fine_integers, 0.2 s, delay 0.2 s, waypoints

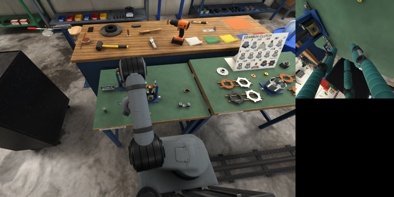R 493 283 104, 59 37 -71, -57 -43 -70, 41. Camera 9 160 858, 55 -7 -83, -12 -99 0
49255,28277,10448,-21579,11026,-5082,4099

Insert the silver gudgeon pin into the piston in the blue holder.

48363,37453,8448,-24497,9904,-2595,4099
